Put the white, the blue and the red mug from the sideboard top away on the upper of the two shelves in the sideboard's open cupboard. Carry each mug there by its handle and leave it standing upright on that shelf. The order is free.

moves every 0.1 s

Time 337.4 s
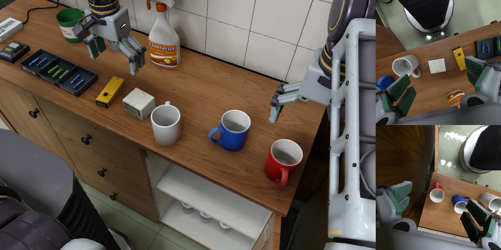C552 R555610335500600501412499548112e529584242 L455628401499600499412500548112e358590419

R498498499 L498499500
R498496499 L499497500
R498491500e500490502 L499491499e502493499
R499483500e500483502 L499483499e502486499
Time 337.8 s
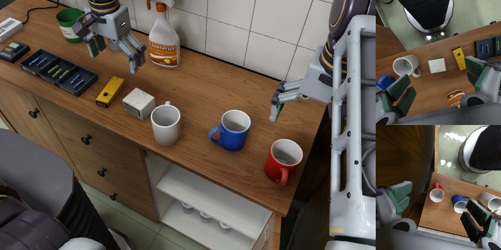C552 R555608335499600500412499548112e529583242 L455626401499600499412499548112e358589419

R499476499e500477503 L498476499e502480499
R498476499e500478503 L498477499e502481499
R498481499e501481502 L498481500e502484500
R499481500e501480502 L499481500e502483500
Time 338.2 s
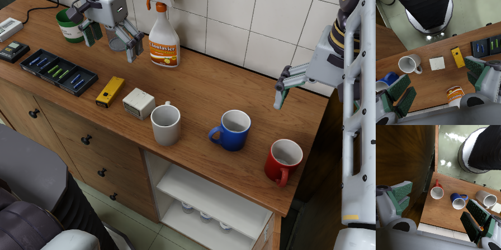C552 R555599335499600500412499548112e529575243 L455618401499600499412500548112e358581419

R499478500e501476502 L499478500e502479500
R498475500e500474502 L498476499e502478500
R498475499e500475502 L498476499e502478500
R498476499e500476502 L498477499e502478499
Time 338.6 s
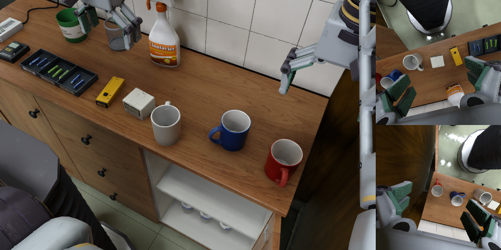C552 R555589335500600501412499548112e529565243 L455608401499600499412500548112e358572419

R498479499e500478502 L498480500e502481499
R498481499e500480502 L499482500e502484500
R499481500e501480502 L499481500e502483500
R499483500e501479501 L498482499e502482500
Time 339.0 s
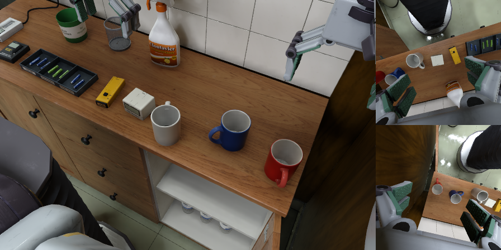C552 R555582335500600501412499548112e529558243 L455600401499600499412499548112e358564419

R498488499e500484501 L498488499e500487501
hold
R498499499
L499498500
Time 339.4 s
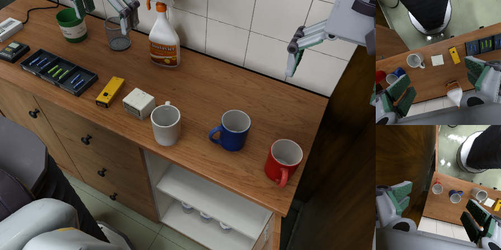C552 R555581335499600501412499548112e529554242 L455599401499600499412499548112e358561419

hold
hold
R493507504504502497500
R489520509508504494496
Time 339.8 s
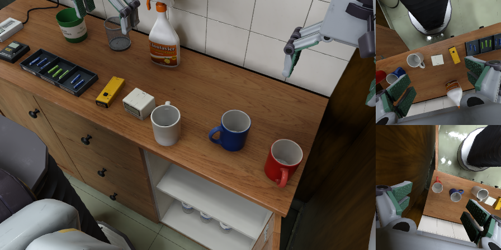C552 R553583336502600504413500550112e529556241 L455599401499600499413499548112e358561419

R484534514513506491500
R481542518517507489492
R479550518519507487500
R480553516521506486488e483549471
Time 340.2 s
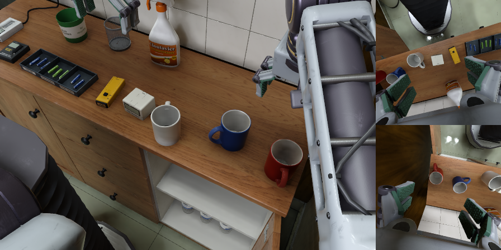C552 R546602343519595526418501558100e527573233 L455599401499600499412499548112e358561419

R484553511520504486500e477549468
R487554506520502485496
R490550501518499487500
R495543495516496489500e459541467
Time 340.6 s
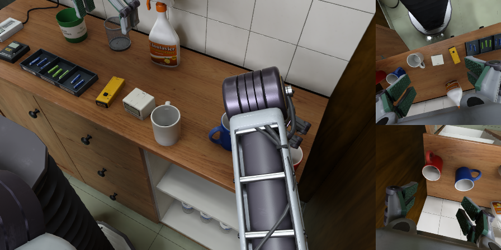C552 R542623346536579549419500559096e515592220 L455599401499600499412500548112e358561419

R498541492514495490496e455538468
R501540488513494491500e452531469
R504539484513492492500e451521470
R506539481512491492496e454513473
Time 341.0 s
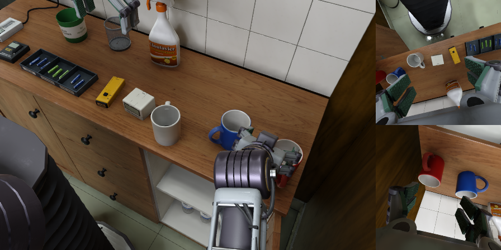C552 R543639341539564567414499551090e496605207 L455599401499600499412500548112e358561419

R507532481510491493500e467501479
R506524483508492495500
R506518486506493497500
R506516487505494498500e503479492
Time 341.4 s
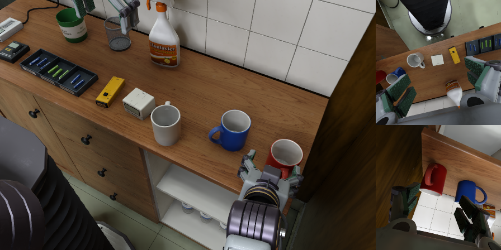C552 R546650335535553577409500541088e486603200 L455599401499600499412499548112e358561419

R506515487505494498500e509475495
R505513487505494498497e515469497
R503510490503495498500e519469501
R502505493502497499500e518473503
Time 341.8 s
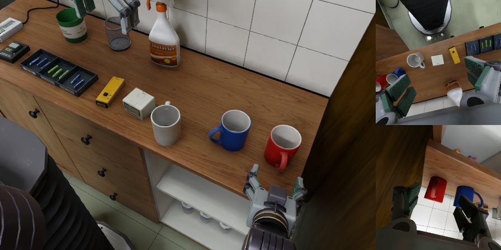C552 R549655330530548583406500534085e491590198 L455599401499600499413499548112e358561419

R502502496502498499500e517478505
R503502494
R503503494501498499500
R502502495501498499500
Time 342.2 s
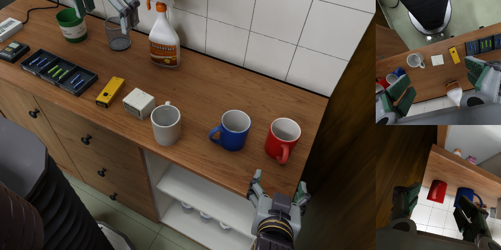C552 R550657328529546584405500532085e497580200 L455599401499600499412499548112e358561419

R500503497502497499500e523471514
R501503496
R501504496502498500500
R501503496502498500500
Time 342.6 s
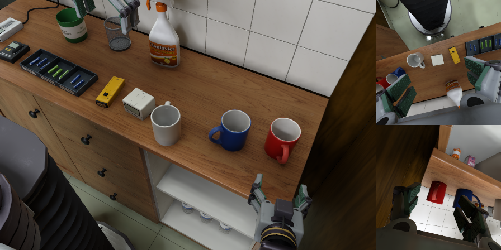C552 R551659326526543586404500529085e504571204 L455599401499600499412499548112e358561419

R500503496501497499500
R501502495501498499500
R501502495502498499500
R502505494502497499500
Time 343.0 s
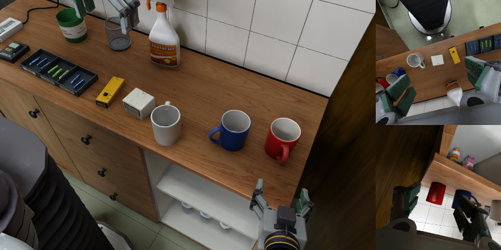C552 R552661325524541588403500526085e507568207 L455599401499600499412499548112e358561419

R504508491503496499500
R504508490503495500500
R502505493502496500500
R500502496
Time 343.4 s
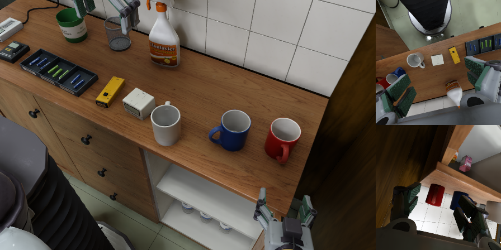C552 R554665321518538591402500520085e511566211 L455599401499600499412499548112e358561419

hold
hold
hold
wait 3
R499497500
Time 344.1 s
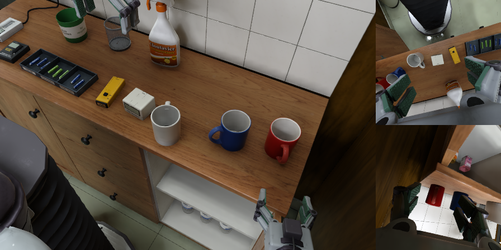C552 R554665321519538591402500520085e511566211 L455599401499600499412499548112e358561419

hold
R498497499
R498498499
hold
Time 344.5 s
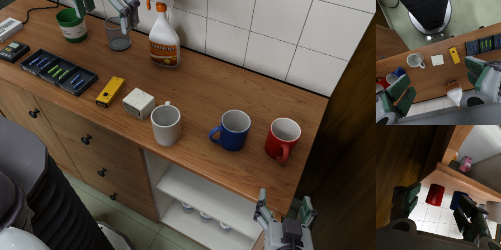C552 R554664321519538591402500520085e511566211 L455599401499600499412499548112e358561419

R499498502
R502496510501499500500
R505495520501497499500
R508494529500496499500
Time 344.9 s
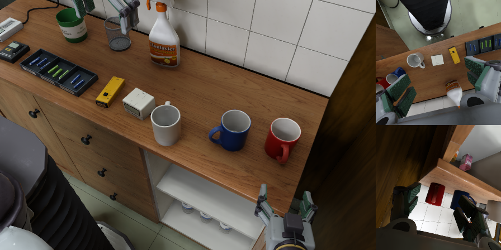C552 R555664325517537591402500518085e513567213 L455599401499600499412499548112e358561419

R509493533500496500500
R507493527500497500500
R504494518500497500500
R502496509
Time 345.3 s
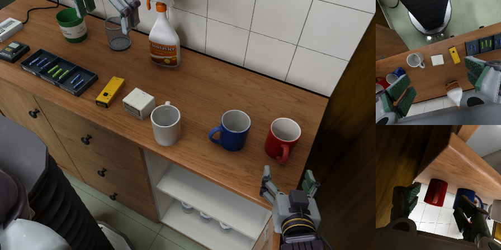C552 R558662336512537592401500513085e518569220 L455599401499600499413499548112e358561419

R500496506
hold
R499498501
hold
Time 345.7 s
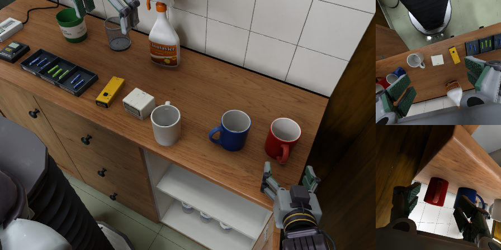C552 R559662338511537592401500512085e519569221 L455599401499600499412499548112e358561419

hold
R500501511500500500468
R502503522500500500460
R502505526500500500460
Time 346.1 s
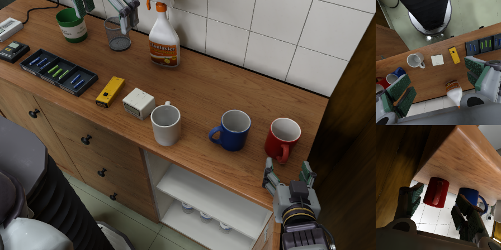C552 R559663343511537592401500512065e521571224 L455599401499600499412499548112e358561419

R502505521500500499471
R500502512
hold
hold
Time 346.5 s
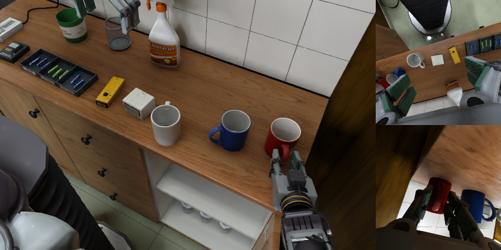C552 R560665348511537592401500512037e524573228 L455599401499600499413499548112e358561419

R498498499500500500464
hold
hold
hold
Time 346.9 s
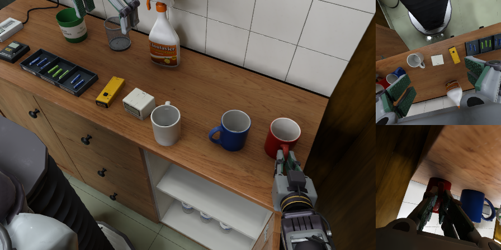C552 R560665348511537592401500512014e524573228 L455599401499600499412499548112e358561419

R499498499
R499494499
R499490499
R499484500
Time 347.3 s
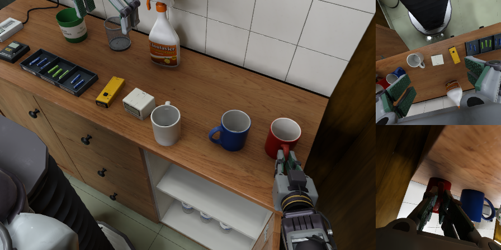C552 R560664348511538592401500512014e523573227 L455599401499600499412499548112e358561419

R499482501
R499486500
hold
hold
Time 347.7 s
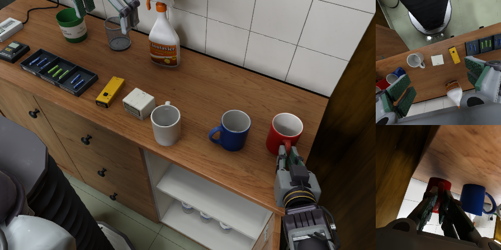C552 R560659348511538592401500512014e522571225 L455599401499600499413499548112e358561419

hold
R492495491501498500500
R483493481501496500500
R474491469501493500500e486491479
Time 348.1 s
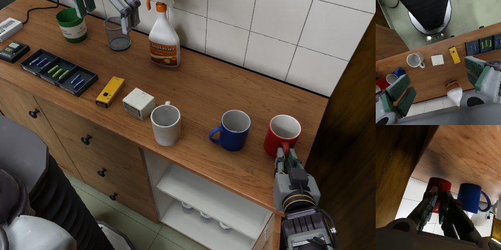C552 R557658345509538592400500509014e520570222 L455599401499600499413499548112e358561419

R467489462501491500500
R461489456501489500500
R457491453501488500500
R454495453501487500500
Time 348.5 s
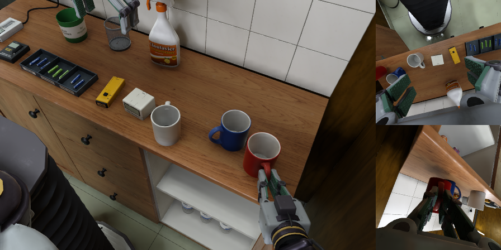C552 R542655327495538592400500495014e511561212 L455599401499600499412499548112e358561419

R452501456501487500500
R451511463501486500500
R451520470501486500500e500500500
R456531483501488500500e511514508
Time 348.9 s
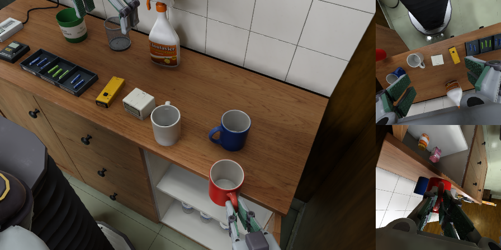C552 R523659312478538590403501476014e507556209 L455599401499600499412499548112e358561419

R461540495501490500500e522524518
R469546507500492501500e529532526
R474550513500494500500
R480549515500498500500
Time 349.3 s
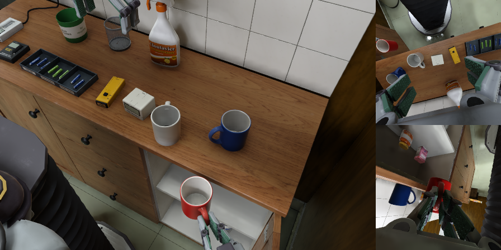C552 R510678313467537587406500465014e517568218 L455599401499600499413499548112e358561419

R483546512500502500500
R486543511500505500500
R488540509500508500500
R491537507500510500500
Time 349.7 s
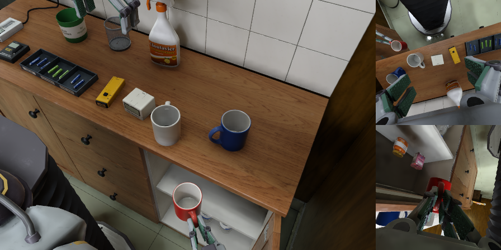C552 R504698318474537589404500472014e527581236 L455599401499600499413499548112e358561419

R492536506500511500500
R494537506500514500500
R495538506501517500500
R496541504501520500500e493545532
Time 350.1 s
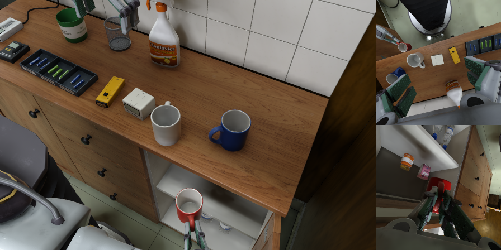C552 R503715321492537593400500492014e529597250 L455599401499600499412499548112e358561419

R497542504501523500500
R499542503500526501500
R499542502500527501500
R500540501501526500500e471547518
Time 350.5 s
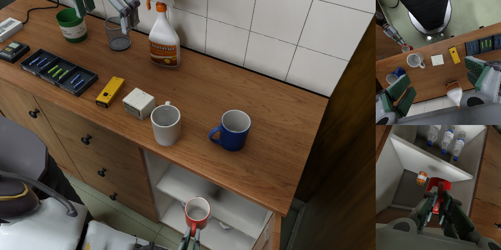C552 R503734322525537589404500527014e521618260 L455599401499600499412499548112e358561419

R500535500501523500500e471542516
R500529500501519500500e473533512
R501520500500514500500
R500512500501510500500
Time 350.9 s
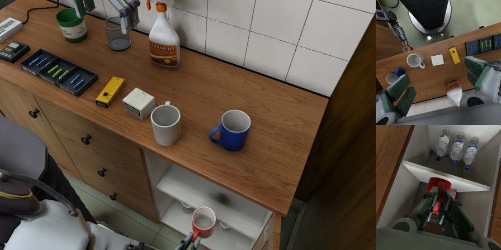C552 R502747322549538579415500553014e509632265 L455599401499600499412499548112e358561419

R501506499501506500500
R499502499501503500500
R501499500
hold
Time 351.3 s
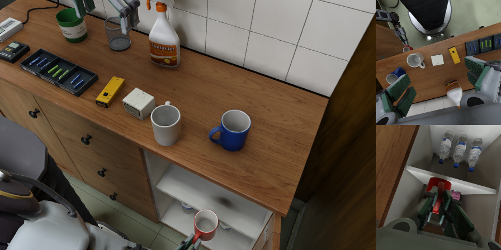C552 R503750322554538576418500558014e507635265 L455599401499600499412499548112e359561419

hold
R509498506
R520498513
R535498522501501499500
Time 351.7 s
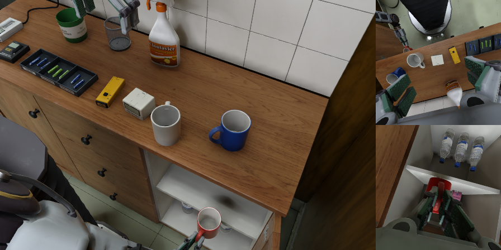C552 R507750325553537576418500558014e508634266 L455599401499600499412499548112e358561419

R543499528e507494514
R551499532500502499500e506495518
R552500534e503497519
R546502530e498501517
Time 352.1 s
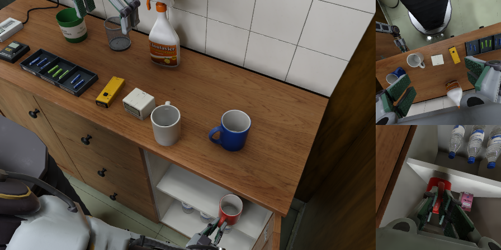C552 R527751338555538575419500559014e510632272 L455599401499600499413499548112e359561419

R537504526501501500500e493506518
R524508518
R512511513
R504510506
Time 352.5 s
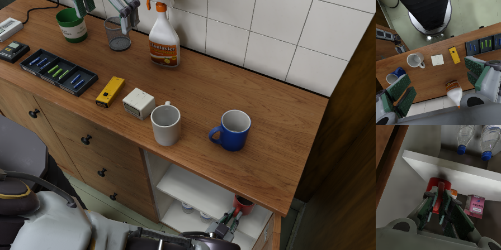C552 R539755347555538575420499560014e506636279 L455599401499600499413499548112e358561419

R501505503
hold
hold
hold
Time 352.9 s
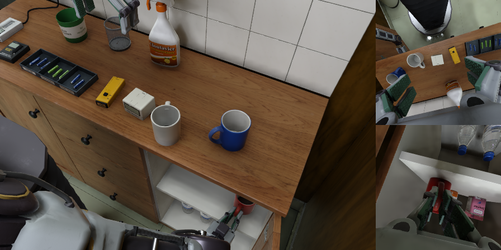C552 R540757348556537574420500560014e503638280 L455599401499600499412499548112e358561419

R498501499499500500524
hold
hold
R499498500
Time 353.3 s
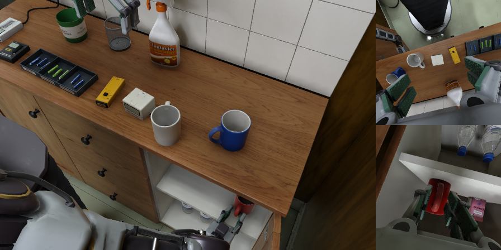C552 R539757348556537574420500560038e503638280 L455599401499600499412499548112e359561419

R498497498500500500505
R492493490500499500500
R487487481500498500503
R487476476500495500500
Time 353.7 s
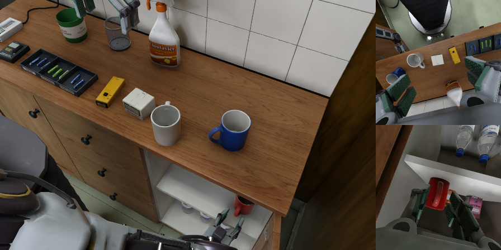C552 R536754342554538575419500559047e506635277 L455599401499600499413499548112e358561419

R490466475500492500500e531469477
R493458475501490499500e533462476
R495453477501488500500e532457474
R497450478500486500503e529453470
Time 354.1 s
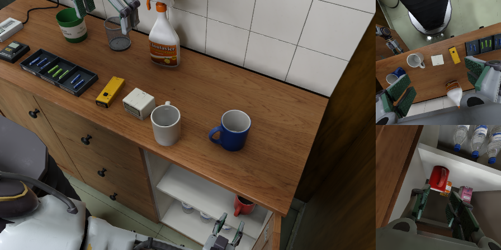C552 R533737332543538582411500546049e520620266 L455599401499600499412499548112e358561419

R498449479500486500500e524451468
R498449479499486500500e518450466
R497450480498486500503e513450464
R498451481497487501500e507450462
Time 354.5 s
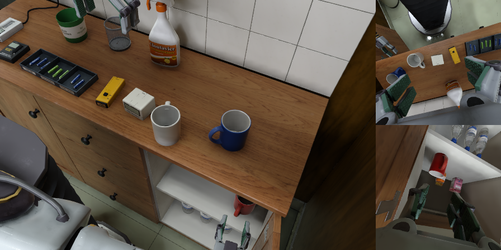C552 R532717324527541587404501529053e528599251 L455599401499600499412499548112e358561419

R497454483497487501500
R498455485496488501500
R498457487494489501500
R498457489493489501500
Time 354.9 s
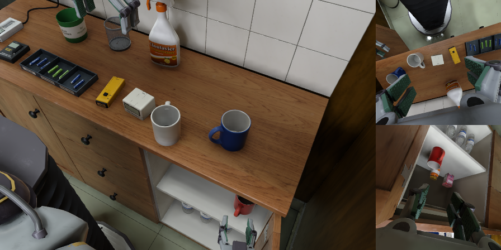C552 R532699318512548587401500513053e526580234 L455599401499600499412499548112e358561419

R498458492491490501506
R498461497490492501500e483465472 Le503500499
R498463500489494501500
R497465502488495500507
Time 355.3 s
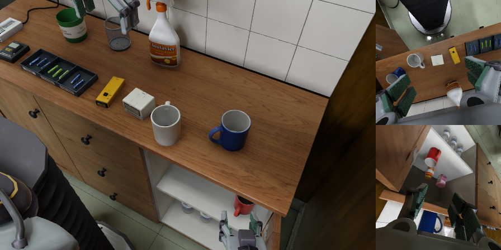C552 R530684317502561579400500503061e519564221 L455599401499600499412499548112e358561419

R498469506490499500500
R496476510492502500500
R494480512494504500500
R494480512495505500500
